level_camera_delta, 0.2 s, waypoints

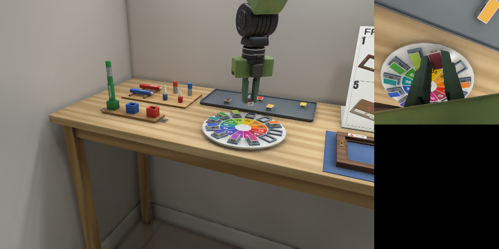R 188 314 848, 0 100 0, 99 0 15, 18. Base. Camera 361, 0 41 91, 100 0 0

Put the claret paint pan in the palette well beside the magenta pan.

R506500449500487500494 B500500500
